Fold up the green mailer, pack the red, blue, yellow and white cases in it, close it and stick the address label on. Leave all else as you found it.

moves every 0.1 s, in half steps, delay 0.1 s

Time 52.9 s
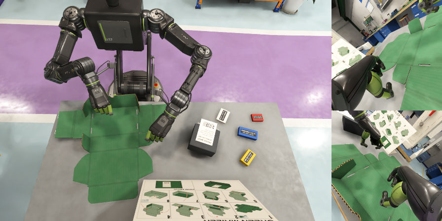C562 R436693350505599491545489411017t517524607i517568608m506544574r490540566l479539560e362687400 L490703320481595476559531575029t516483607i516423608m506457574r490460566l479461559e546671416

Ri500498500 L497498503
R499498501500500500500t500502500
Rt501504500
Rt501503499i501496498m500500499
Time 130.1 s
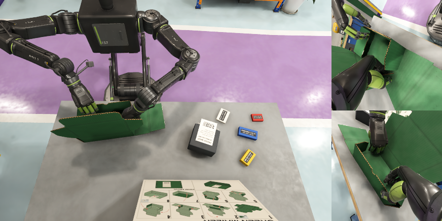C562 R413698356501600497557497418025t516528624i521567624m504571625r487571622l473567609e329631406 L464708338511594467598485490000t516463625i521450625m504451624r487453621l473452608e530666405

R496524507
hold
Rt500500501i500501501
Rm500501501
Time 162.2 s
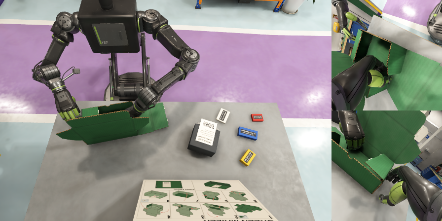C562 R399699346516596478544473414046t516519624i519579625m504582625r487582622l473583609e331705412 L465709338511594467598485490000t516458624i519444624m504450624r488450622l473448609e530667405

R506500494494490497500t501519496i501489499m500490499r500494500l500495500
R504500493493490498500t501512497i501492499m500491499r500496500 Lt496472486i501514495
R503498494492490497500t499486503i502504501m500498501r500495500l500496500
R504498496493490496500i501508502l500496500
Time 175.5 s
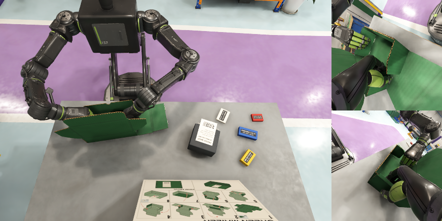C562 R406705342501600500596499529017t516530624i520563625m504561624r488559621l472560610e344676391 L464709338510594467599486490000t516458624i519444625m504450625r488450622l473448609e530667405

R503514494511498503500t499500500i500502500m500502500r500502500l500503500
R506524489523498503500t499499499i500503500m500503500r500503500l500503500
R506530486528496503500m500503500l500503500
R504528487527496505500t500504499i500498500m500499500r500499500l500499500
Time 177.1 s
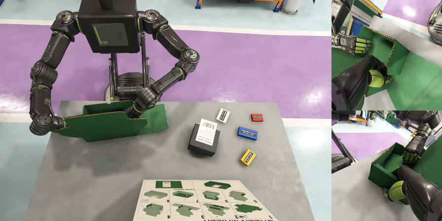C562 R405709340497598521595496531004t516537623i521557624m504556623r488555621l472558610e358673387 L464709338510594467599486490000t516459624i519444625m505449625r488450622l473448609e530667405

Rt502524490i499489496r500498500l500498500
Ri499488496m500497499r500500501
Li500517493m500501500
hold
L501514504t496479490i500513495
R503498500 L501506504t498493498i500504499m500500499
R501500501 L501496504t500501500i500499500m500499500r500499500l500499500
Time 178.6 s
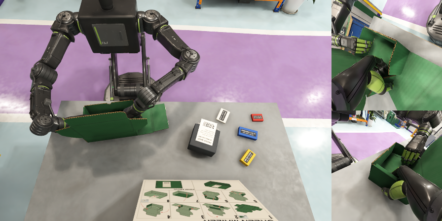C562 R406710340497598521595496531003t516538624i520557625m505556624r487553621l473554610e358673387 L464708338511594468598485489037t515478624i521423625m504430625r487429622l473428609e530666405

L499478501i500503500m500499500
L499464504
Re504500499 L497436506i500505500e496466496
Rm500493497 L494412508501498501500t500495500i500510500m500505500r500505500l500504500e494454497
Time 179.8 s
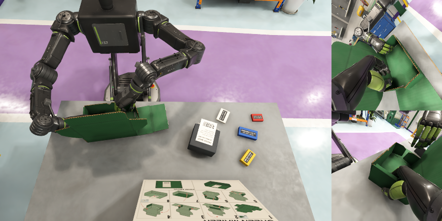C562 R406710340497598521595496531003t516538624i520557625m504555624r487553621l473554610e358673387 L460683345504597478596502527011t516464622i521439624m504437624r487435622l473432610e534656408

L474490517504468516500m500498501e508490509
Ri500487495m500493496r501497499 L470494515503466514500
L467496515501466516500
L467498515501468516500
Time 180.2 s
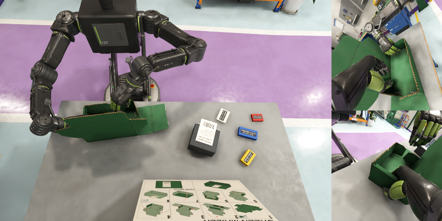C562 R406710340497598521595496531003t516538624i520557625m504555624r488553621l473554610e358673387 L454681348499598480585511551021t515471624i521435625m504435625r487435622l473432610e536654410

L467498515501468516500
L464496515501466516500
L464496515501466516500
L463498516501468516500
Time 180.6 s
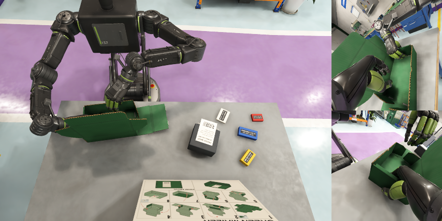C562 R406710340497598521595496531003t516538624i520557625m504555624r488553621l473554610e358673387 L446681351492598479568520571021t515471624i521435625m504435625r487435622l473432610e535653409

L460500516500468514500e473490481
L455502516497466511500
L445506515494464508500
L436510515491466506500
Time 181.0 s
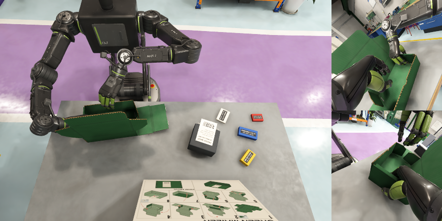C562 R406710340497598521595496531003t516538624i520557625m504555624r488553621l473554610e358674387 L435682354489596474542528586021t515471624i521435625m504435625r487435622l473432610e526651403

L432512516489466503500
L432512513489464503500
Rm501492495 L432512513489466503500
L432516513489466503500e384496470
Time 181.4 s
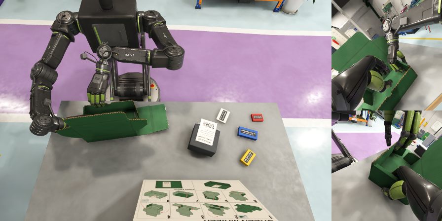C562 R406710340497598521595496531003t516538624i520557625m504555623r488553621l473554610e358674387 L420685356495593464518537591021t515471624i521435625m504435625r487435622l473432610e504651393

L431526509490470504500
L435534502491478503500
L460524499496488501500
hold
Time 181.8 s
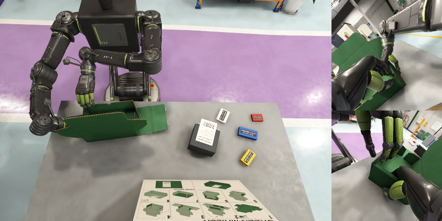C562 R405710340497598521595496531003t516538624i520557625m505555623r488553621l473554610e358674387 L407690357499591458502542591021t515471624i521435625m504435625r487435622l473432610e486653390

hold
hold
L501498501
hold
R501498501 L504502493
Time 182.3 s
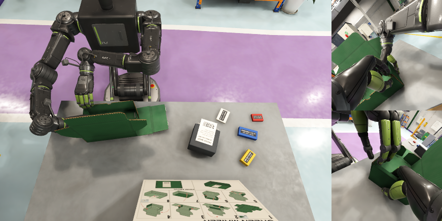C562 R405710340497598521595496531003t516538624i520557625m505555623r488553621l473554610e358674387 L407691356499591458502542591021t515471624i521435625m504435625r487435622l473432610e484653390

L510506479
L510512476500502500500
Rt501524489i500488495r500497498 L507518487t500499500
L506524494t500496500
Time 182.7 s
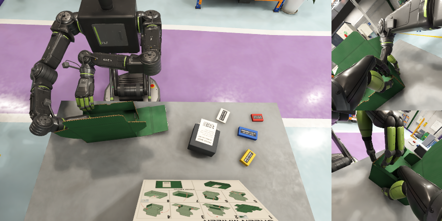C562 R405710339497598521595496530003t515537624i520557625m505555623r488553621l473554610e358674387 L408692353499591458502542591024t515474625i521435625m504435625r487435622l473432610e486654390

L506532497t500495499e501514499
Rt501513495i500494498m500496498r500499500 L504536499t500495499e501512499
R501494504500498500500t501500500i500500501m500500501r500500501 Lt500495499
Rt501498500i500502500m500502500r500502500l500502500 L504534496
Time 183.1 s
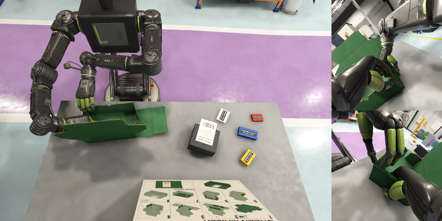C562 R405710339497598520595496530004t514537624i520557625m505555623r487552620l473554610e359673387 L408693353497589455502545589022t515472624i521435625m504435625r487435622l473432610e486655390

Rt501498500i500503500m500503500r500504500l500504500 L504532496t501496499m500501499r500505500l500505500
Lt501494498i500501500m500502499
Rr500502500 Li500502500
Rm500499500 Lt500496499
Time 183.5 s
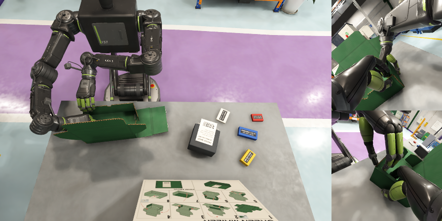C562 R405709340497598520595496531011t515533624i520560626m505558623r487556621l473558610e359673387 L408693353498589455502545589018t515468623i521433625m504436625r487439622l473437610e486655390

hold
hold
hold
L504512499
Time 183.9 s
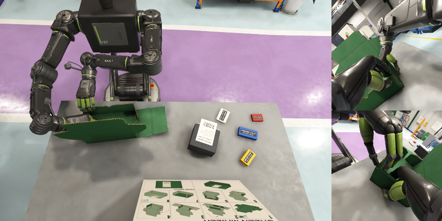C562 R405709340497598520595496531010t515533624i520561626m505557623r487556621l473558610e359673387 L408693353498589455502545589016t515466623i521433625m504437624r487440622l473437610e486656390

L503484503
L503470503
Rt500499500r500502500l500502500 L501474504t500506502i500501501m500498501r500495500l500495500
L501488507i500500501
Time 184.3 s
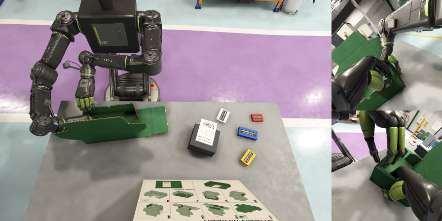C562 R405710339497598521595496531010t515533624i520561626m505557623r487556621l473558610e359673386 L408691353499591458502542591014t515465623i521436625m504437624r487440622l473437610e486654390

Rr500502500
Rm500501501r500503500l500504500
Ri501500500m500502501r500503501
R501498501497500500500m499503501 L507494502
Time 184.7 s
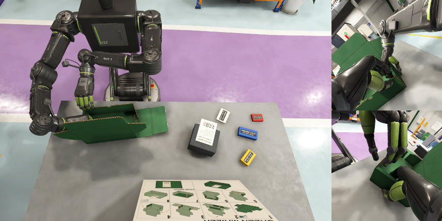C562 R405710339497598521595496531011t515533624i520561626m505557624r487559621l473562610e358673387 L408690353499591458503542591021t515471625i521436626m504435625r487435622l473432610e486653390

R501498501487500498500m499503501 L540478506e538486505
R501500501477502497500r500501500 L575462508500502500500t500505500i500495500m500496500r500495500l500496500e576474512
R501500501475502497500 L593462507503502500500t500516500i500483500m500484500r500485500l500485500
R501500501476502495500 L598472503508500500500t500522500i500477500m500478500r500478500l499480500
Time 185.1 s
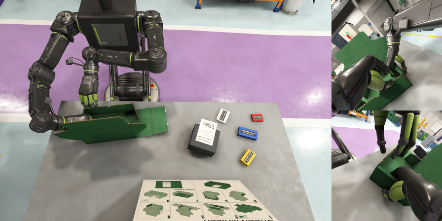C562 R405710339498599512595498531013t515533624i521561626m504560625r487561622l473564610e353675388 L417685354499591458503542591023t515472625i521435626m504434625r487434622l473432610e495650391

R501510499486500497500e476508512 L600484500513498499500l500485499
R500516497494498500500t500504500i500494500m500496500r500495500l500494500 L599490499516498499500i500492499
R500514497i500495500 L600490497516498499500l500497499e590498544
Rt500499500i500494500m500495500r500495500l500494500 L600492494516498499500m500499500e591500551
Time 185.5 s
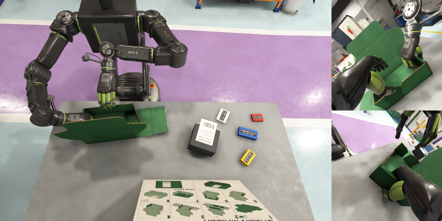C562 R406711338501600500595499531011t515533625i521559626m504559625r487559622l473561610e348677390 L441681355499594467502533594066t515494625i521412626m504413625r487412622l473412609e521649400

Ri500493499m500495500r500495500l500494500 L598492494516498499500e580500553
R496516499t500501499i500493499m500495500r500495500 L598492494516498499500
Ri499495499m500498500r500494500l500496499 L599492496516498499500
Rt501513497i499492497m500499499r500495500l500496499 L598496497514498500500
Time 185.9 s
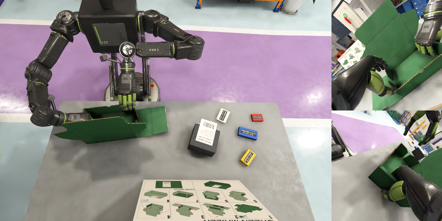C562 R407711338501600500595499532009t515531625i522556627m504553625r487554622l473554610e348677390 L461680354500597477502523597067t515494625i521412625m504412625r487412622l472410609e534650410

Rt502523492i498487494m500497497 L593506504514498500500
Rt503530488i498483492m501495497 L592520511513498499500
Rr501496498 L586534517511498500500e549516567
Rm501495498r501495498 L583542522511496500500
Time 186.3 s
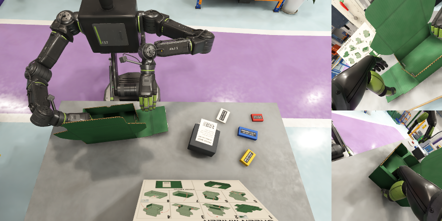C562 R406711338501600500595499531003t515534624i519554625m504552624r487549622l473550609e348677390 L485683356500599488500512599067t515494625i521412625m504412625r487412622l472410609e550654427

Rt503527489 L582546524510496499500
L582548524510498499500
L582548524510498499500
L575542522508498500500
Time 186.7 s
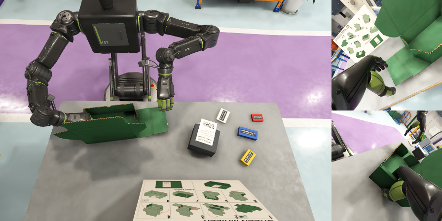C562 R406711338501600500595499532003t515534624i518553625m505552624r487548622l473550609e348677390 L503693362500600496498504600067t515494625i521412625m504412625r487412622l472410609e558659442

L545526515506498500500
hold
hold
L497498497
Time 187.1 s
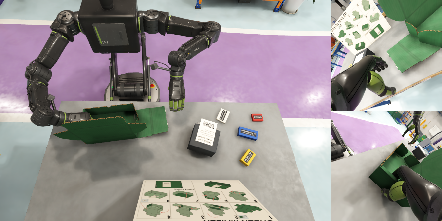C562 R406711338500600500595500532003t515534624i518553625m505552624r487548622l473550609e348677390 L512699365500600500497500600067t515494625i521412625m504412625r487412622l472410609e559661447

L499506499
L501542501
L500574506
L484554501500508500500
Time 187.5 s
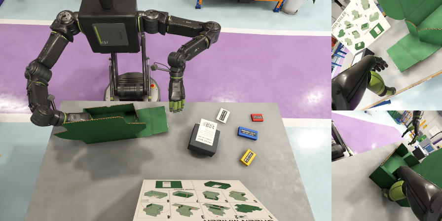C562 R406711338501600500595499532003t515534624i518553625m505552624r487548622l473550609e348677390 L512705365500600500497500600067t515494625i521412625m504412625r487412622l472410609e560663449

L466512494500516500500
L466474488500526500500
L475450488500534500500
L475442488496536501500e494482491
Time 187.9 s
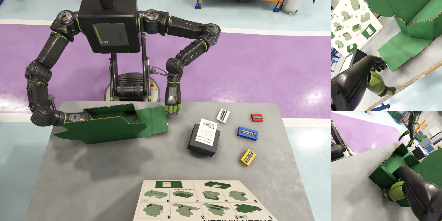C562 R406711338500600500595500532003t515534624i518553625m505552624r487548622l473550609e348677390 L507706364500600500512500599067t515494625i520412625m504412625r487412622l472410609e559662446

L466442488493538501500
L461446485491538503500
L456450484491538503500i503497501
L455458482493538504500
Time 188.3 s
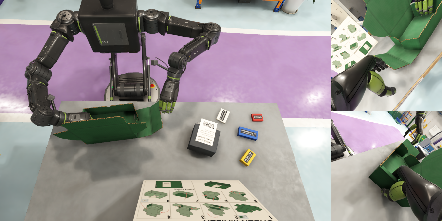C562 R406711338500600500595500532003t515534624i518553625m505552624r487548622l473550609e348677390 L502695361498600495535505594066t515494625i519414625m504412625r487412622l472410609e558660444

L452464480493538504500i503497500
Rt502528488i501485494m500495497 L449472480493538504500
L447480479494538506500
L435486476493538507500
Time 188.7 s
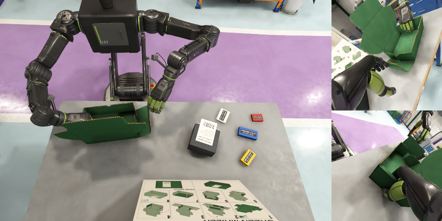C562 R406711338501600500595500532003t515534624i519553625m505552624r487548622l473550609e348677390 L492687357493599490559512580067t515494625i522412626m504412625r487412622l472410609e556659437

L421490473491536508500e472504449
L418502473493536510500e468504447
L423512472494536508500
L435528471496534507500i500498500
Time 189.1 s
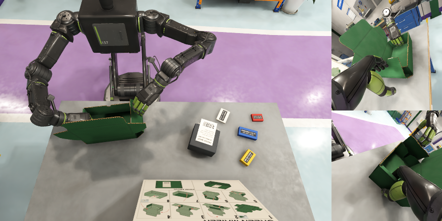C562 R406711338501600500595499532003t515534624i519553625m505552624r487548622l473550609e348678390 L473685350482598488580521556068t515494625i523412626m504412625r487412622l472410609e547661422

L448540472496534507500i499499500
L466546474499534501500
L481542477500530494500i499500500
L490528487502518493500i499501500
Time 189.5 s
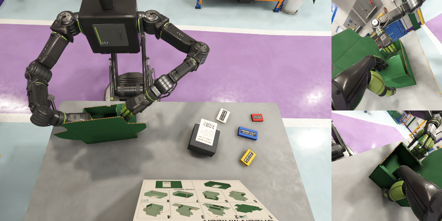C562 R406711338501600500595499532003t515534624i519553625m505552624r487548622l473550609e348677390 L464692345477597491590525535068t515494625i522411626m504413625r487412622l472410609e541666414

hold
hold
Lm500499500
L497500500t500498500i500503500m500503500r500502500l500502501
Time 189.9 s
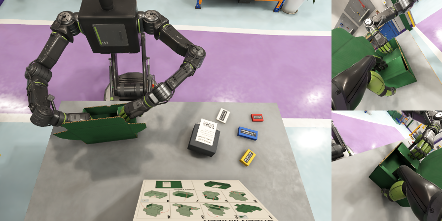C562 R406711338501600500595499532003t515534624i519553625m505552624r487548622l473550609e348677390 L463696344478597493593523528068t515494625i521411626m504412625r487412622l472410609e537667411

L493506496503508494500t500494500m500502500
L489514489503518489500t500485499i500507500m500504500r500505500l500505500e468492473
L485516484504520487500t501477497i500512499m500507499e459490467
Rt501527489i501486494r501496497 L485516487504518487500t501478496i500514499m500510499r500505500l500505499e458490465
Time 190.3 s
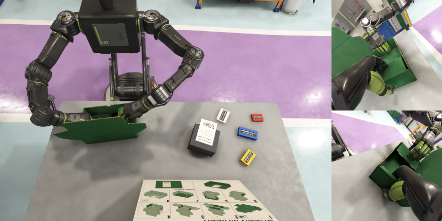C562 R406711338501600500595499531003t515534624i519553625m505552624r487549622l473550609e348677390 L462697343482598496596519522058t515487625i521415626m504414625r487414622l472413610e534667408

Rt503528488i501484493m500495498r501497499 L490518493503512489500t501485497i500511499m500510499r500509500l500508500
L493516496t499492499i500505500m500505501l500508500
L494520500500500494500t498497500i499500500m500500501r500506500
L497520500500500494500t499499500i500498500r500501500l500501500
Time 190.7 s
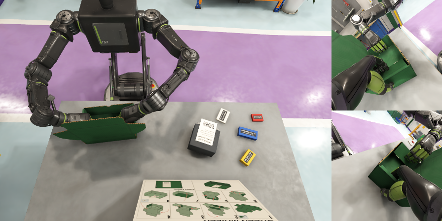C562 R406711338501600499595500531003t519533624i526552625m505550623r488547622l473550609e348677390 L461701341489599500598511514039t516479624i521426625m504424625r487424622l473423609e528666404

Rt498529488m500498499r500500499 L499518501499500496500t501499500i500499500m500500499r500498500l500498500
L501516501499500496500t500500501m500501500r500503500l500503500
Ri493484493r500499499 L503514503501500496500t500494500i500505500m500502500
R494514506501498501500 L503512503501500496500
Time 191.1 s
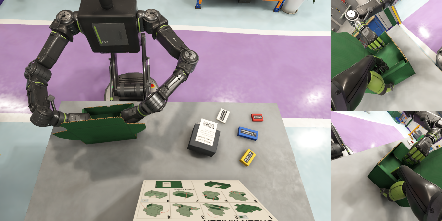C562 R406711337501600499595499531003t519533624i526552625m505550624r488548621l473550609e348677390 L461704341492600499599508513042t516481624i521423625m504423624r487425622l473423609e528666403

Ri493483492r501498499 L506510503500498494500r500501500
L506508503500498494500t500493499i500504500m500503500r500501500l500502500
L504506501499500496500t500493499i500505500m500503500l500503500
Ri498483492m500496498 L504506501500500494500t501493499i500506499m500503500r500502500l500503500
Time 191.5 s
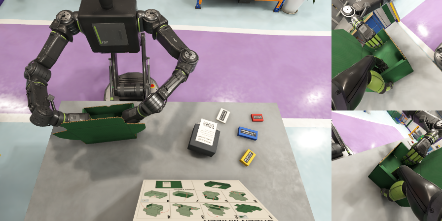C562 R406711338501600500595499531003t516534624i521553626m505551624r488548621l473550609e348677390 L462706341496600500599504514033t515475624i521428625m504426625r487428622l473427609e528667404

L504504501t501492499i500507499m500504500l500503500
L504500501501500496500t501492498i500507499r500502500
Rt499529488i495482491r500498499 L506498503500500494500t501491498i500507499m500504500l500503500
Lt500491498i500509498m500504499r500502500l500503500
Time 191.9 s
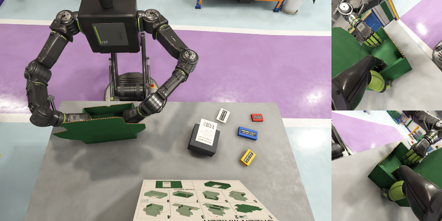C562 R406711338501600499595499531003t519533624i525552625m504551624r488548621l473550609e348677390 L464707341499600500599501514025t516470623i521431625m504429625r487430622l473431609e528666403

L506498503499500496500t500490498i499511498m500505499r500503499
L507498502t501489497i499512498m500506499l500502500
Ri498483492 L507496502t501488496i500512497l500502500
L510496502500502500500t501487496i500513497m500506498
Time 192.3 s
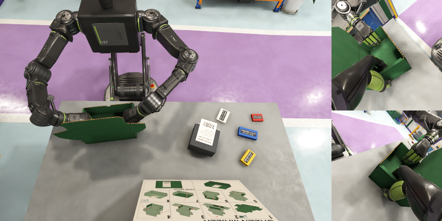C562 R406711338501600500595499531003t516534624i521553625m504551624r488548621l473550609e348677390 L464707341501600500599499513022t515468623i521431625m504431625r487432621l473434609e528665403

L510498499500508500500t501486495i500514496m501507497
Ri496481491 L510498499500516500500t501485495i499515496
L509498497500520500500t500485495
L509498497500518500500t499484494i499517495m500507498r500502500
